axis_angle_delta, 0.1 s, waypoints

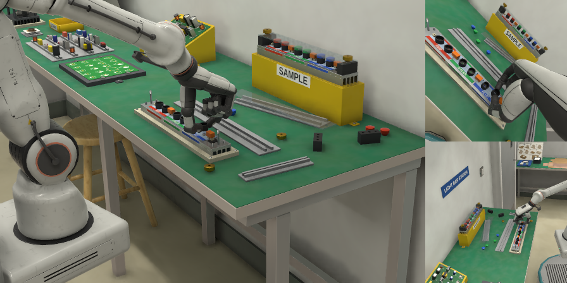R 484 -43 43, 1 0 -100, 100 3 1, 7, tips 25 46 154, 26 84 156, 9 64 89, -14 60 79, -31 59 72. Base. Camera -604 -1176 688, 64 66 -39, 71 -71 -3

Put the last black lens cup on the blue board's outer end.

position: 0.0 0.0 -0.1; rotation: 0.21 -0.73 -0.65 1.1; gripper: 0.0; thumb: 0.1 0.5 -0.2; index: 0.1 -0.5 -0.2; middle: 0.0 0.0 0.0; ring: 0.0 0.0 0.1; little: 0.1 -0.1 0.1
base: 0.0 0.0 0.0
